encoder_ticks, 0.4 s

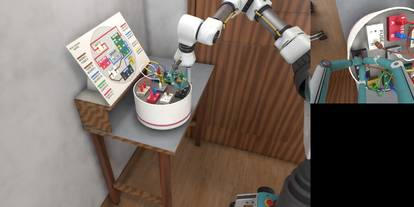R joints 135 41 -105 123 104 -90 121, 563 -153 943, 16 -14 -98, 71 -68 21, 1, tips 0 -6 199, 6 4 199, -6 4 200. Torso joints 196. Base. Camera 339 714 1553, 29 -73 -61, -94 -32 -7
3587,2518,848,3450,3232,1030,3429,1,0,-6,199,6,4,199,-6,4,200,196,0,0,2048

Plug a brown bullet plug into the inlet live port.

3589,2518,852,3446,3241,1025,3425,17,0,-18,200,15,8,199,-15,8,200,196,0,0,2048
